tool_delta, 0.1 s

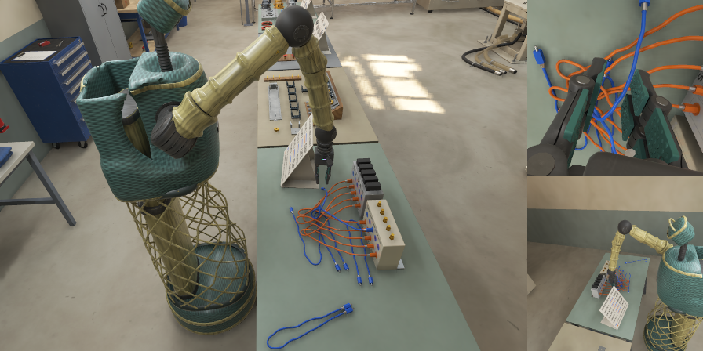R 219 988 1132, -1 100 -9, 99 0 -11, 28. Base. Camera 1141, -3 65 76, 100 5 0

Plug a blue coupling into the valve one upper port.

R517513488499514490500 B500500500
